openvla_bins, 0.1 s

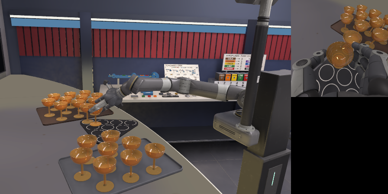R -275 59 1315, -80 45 41, 32 -26 91, 78, tips 0 -50 176, 30 45 178, 0 51 178, -30 45 178. Base. Camera 575, 3 -96 -29

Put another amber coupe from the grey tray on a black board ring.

128 128 128 128 128 128 105 128 129 127 128 127 128 128 128 128 128 128 128 128 128 128
